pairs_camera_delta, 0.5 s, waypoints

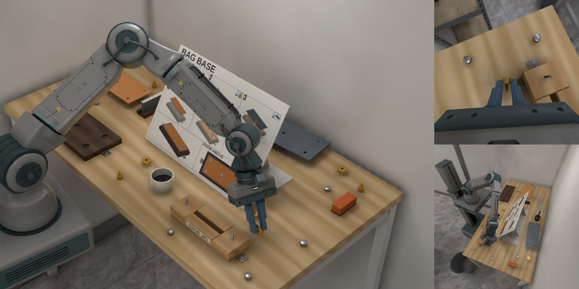R 101 201 1629, 18 95 26, -91 26 -33, 16. Base. Camera 1202, 0 -79 -62

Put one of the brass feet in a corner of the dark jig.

position x=+27 y=-18 z=-2 rotation rx=+31.4 ry=+1.6 rz=+15.5 grip=-16 | base forward=+0 left=+0 turn_left=+0.0
